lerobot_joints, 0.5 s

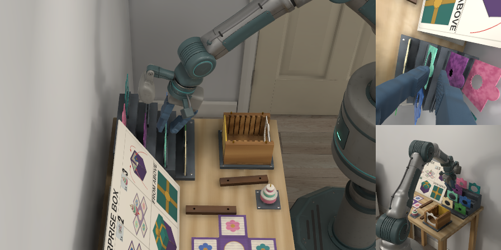R joints -22 39 84 -9 39 114, 695 236 964, 32 2 -95, 94 6 33, 18. Torso joints 158. Camera 576 1346 2122, 3 -69 -72, -100 -7 2
{"j1.pos": -21.5, "j2.pos": 39.5, "j3.pos": 83.6, "j4.pos": -9.2, "j5.pos": 38.9, "j6.pos": 114.0, "grip.pos": 20, "t1.pos": 158.3}

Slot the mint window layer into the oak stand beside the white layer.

{"j1.pos": -21.5, "j2.pos": 40.4, "j3.pos": 84.2, "j4.pos": -9.5, "j5.pos": 37.3, "j6.pos": 114.3, "grip.pos": 20, "t1.pos": 158.3}
